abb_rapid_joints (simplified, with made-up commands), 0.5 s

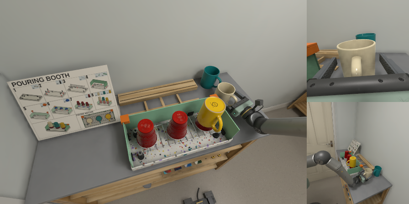R joints 83 60 8 91 -44 -63 -165, 342 -684 78, 77 -63 1, -63 -77 -1, 106. Torso joints 519. Base. Camera 525 -54 682, 22 -58 -78, -94 -35 -1
MoveAbsJ [82.6,59.7,8.4,90.9,-44.4,-63.4,-165.1], v10, fine, tool0;
g_MoveTo 106.4;
Set_torso [519.3];
Set_base [0.0,0.0,0.0];

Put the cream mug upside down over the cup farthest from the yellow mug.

MoveAbsJ [82.6,59.7,8.4,91.0,-44.3,-63.4,-165.3], v10, fine, tool0;
g_MoveTo 80.4;
